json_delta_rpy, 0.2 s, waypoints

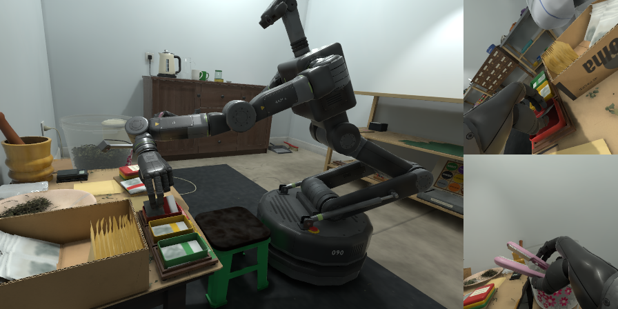R 752 -177 160, 38 86 -34, 78 -10 61, 37, tips 12 19 124, 24 72 125, 6 71 125, -10 41 61, -22 40 55. L 660 417 56, -22 18 -96, 40 -88 -26, 15, tips 15 -32 124, 24 -61 125, 6 -62 125, -10 -41 65, -21 -38 59. Base. Camera 538 1031 379, -11 -95 -28, -99 9 8

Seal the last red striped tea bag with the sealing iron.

{"right": {"position": {"x": 0.0, "y": 0.0, "z": 0.4}, "grip": 0.23, "thumb": {"thumb_x": 0.7, "thumb_y": 4.8, "thumb_z": -0.4}, "index": {"index_x": -0.5, "index_y": -1.4, "index_z": 0.1}, "middle": {"middle_x": 0.0, "middle_y": -1.3, "middle_z": 0.4}, "ring": {"ring_x": -0.2, "ring_y": 0.1, "ring_z": 0.0}, "little": {"little_x": 0.6, "little_y": 0.0, "little_z": 0.6}}, "left": {"position": {"x": 3.4, "y": -8.0, "z": 3.2}, "rotation": {"roll": -0.6, "pitch": -0.2, "yaw": 0.0}, "grip": 0.20, "thumb": {"thumb_x": 0.0, "thumb_y": 3.0, "thumb_z": 0.0}, "index": {"index_x": 0.0, "index_y": -3.0, "index_z": 0.0}, "middle": {"middle_x": 0.0, "middle_y": -3.0, "middle_z": 0.0}, "ring": {"ring_x": 0.0, "ring_y": 1.0, "ring_z": 0.5}, "little": {"little_x": 0.0, "little_y": -0.2, "little_z": 0.5}}}
